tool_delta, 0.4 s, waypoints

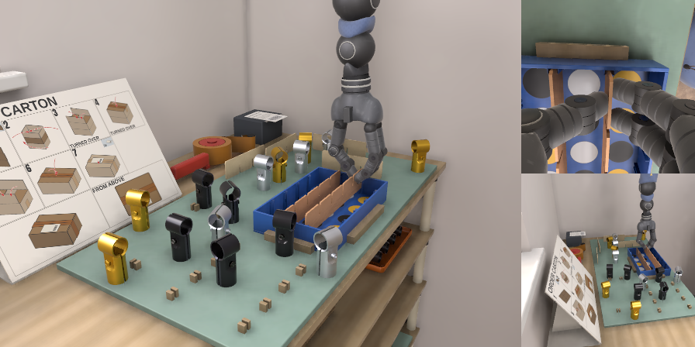R 208 390 966, 7 100 -4, 82 -8 -56, 0, tips 0 -9 176, 15 10 178, -15 10 177. Base. Camera 470, 0 38 93, 100 1 0

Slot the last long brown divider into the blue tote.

R500499511500500500500t500523487i500481491m500482491
